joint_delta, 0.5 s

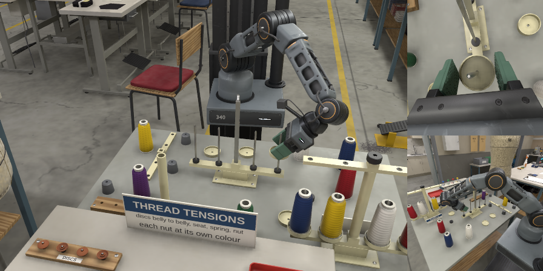R joints -31 48 75 -34 88 -42, 526 152 923, -8 -70 -71, -99 11 0, 59. Torso joints 462. Camera 1496 58 1566, -84 -11 -53, -12 99 -2

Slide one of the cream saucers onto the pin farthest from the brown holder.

R500557501498451533496
